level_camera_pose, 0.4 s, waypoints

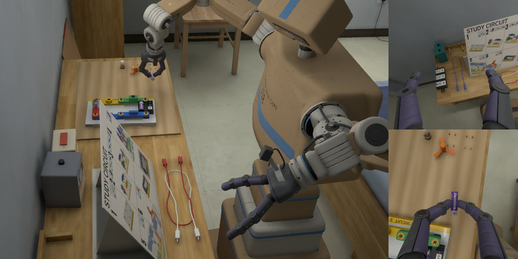R -117 933 1572, -10 93 36, 97 1 26, 6, tips 0 -9 146, 0 14 146. L 111 689 651, -81 58 -8, -1 13 99, 126, tips 0 75 146, 0 -74 147. Base. Camera 1016, 3 60 80, 100 -5 0
R471733643490593536597501526006t500500500i500500500 L528672413419558492499513599126t500500500i500500500 B500500500

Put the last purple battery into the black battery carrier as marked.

R472731615495594534599500516000t500527483i500461474 L528672412419558492499512599126
